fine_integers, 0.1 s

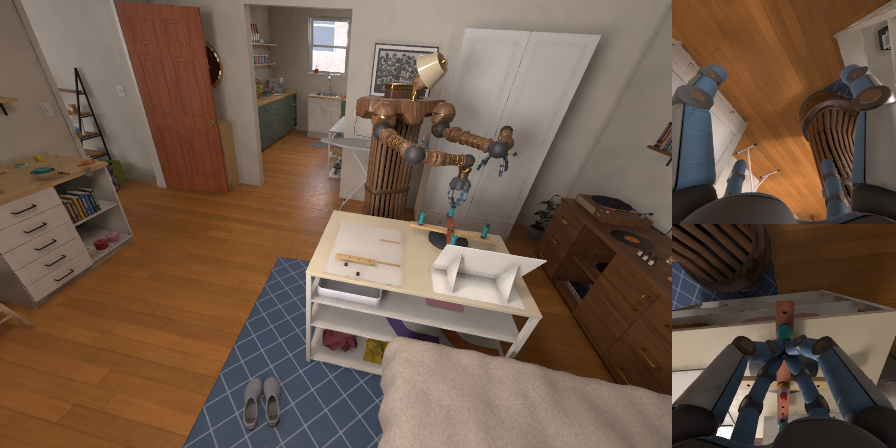R 490 114 984, 0 0 -100, 99 10 0, 11, tips 0 -14 178, 15 0 178, 0 17 179, -16 0 178. L 251 664 1079, 0 0 -100, 95 -31 0, 195, tips 0 110 179, 110 0 179, 0 -110 179, -110 0 179. Base. Camera 1699 -1247 1790, -78 34 -53, 37 93 6
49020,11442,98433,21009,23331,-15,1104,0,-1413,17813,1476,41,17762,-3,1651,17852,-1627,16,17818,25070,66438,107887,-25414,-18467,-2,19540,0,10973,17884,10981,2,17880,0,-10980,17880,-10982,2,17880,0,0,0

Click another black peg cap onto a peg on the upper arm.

49103,11466,97871,21022,23341,-4,0,-100,477,16622,-1013,86,16070,-247,-1262,15947,1179,91,15919,25076,66479,107877,-25413,-18467,-2,19540,0,10973,17884,10980,3,17880,-1,-10981,17880,-10984,2,17878,1,0,-1
